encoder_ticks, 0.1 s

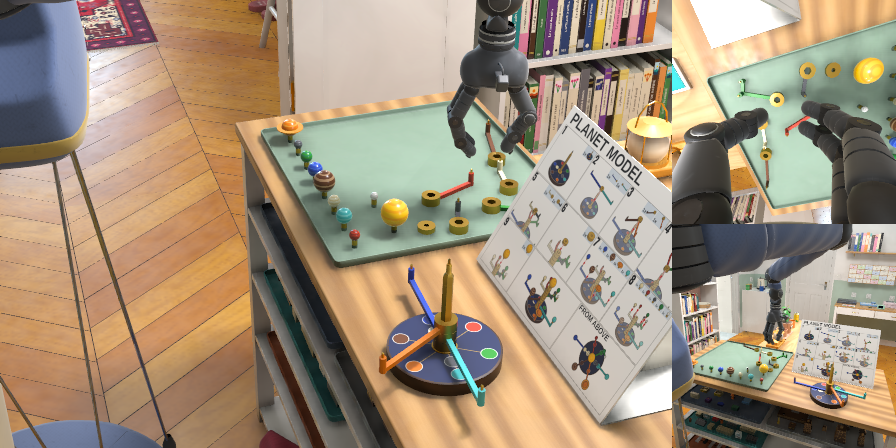R joints 103 17 -120 88 -65 13 -8, 831 -50 145, -1 -2 -100, -98 20 1, 42, tips 0 -32 176, 15 32 178, -15 31 178. Torso joints 774. Base. Camera 273 -1669 1047, 15 83 -53, 98 -18 -1
3215,2241,679,3047,1308,2195,1956,42,0,-32,176,15,32,178,-15,31,178,774,0,0,2048

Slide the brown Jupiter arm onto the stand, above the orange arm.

3210,2179,661,2984,1334,2218,1844,42,0,-32,176,15,32,178,-15,31,178,773,0,0,2048
